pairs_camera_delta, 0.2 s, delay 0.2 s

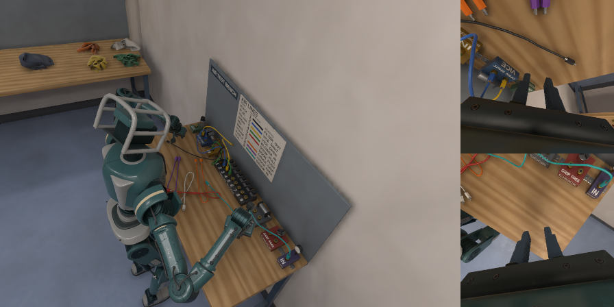R 31 330 1179, -4 49 87, 95 29 -11, 27. L -321 -112 1779, 1 32 95, -95 -30 11, 27. Base. Camera 1344, 13 -70 -70

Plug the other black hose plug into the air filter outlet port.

R: position x=+0 y=+0 z=+0 | L: position x=-3 y=+7 z=+18 rotation rx=+9.2 ry=-16.5 rz=-17.0 | base forward=+0 left=+0 turn_left=+0.0
